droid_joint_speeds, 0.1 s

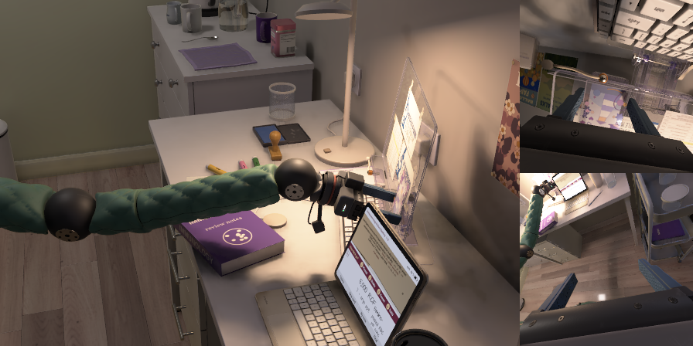R joints 3 58 45 132 -83 96 15, 508 -515 238, 61 45 -65, 39 -89 -25, 110. L joints 70 10 -21 41 17 -34 8, 1276 266 129, 96 -4 -29, 4 100 0, 76. Torso joints 420. Camera 1032 -911 860, -2 87 -48, 100 2 0

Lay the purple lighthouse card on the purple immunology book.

[0.00, 0.00, 0.00, 0.00, 0.00, 0.00, 0.00, 0.00, -0.01, 0.02, 0.00, 0.09, 0.03, -0.20, 0.00, 0.33, 0.001]
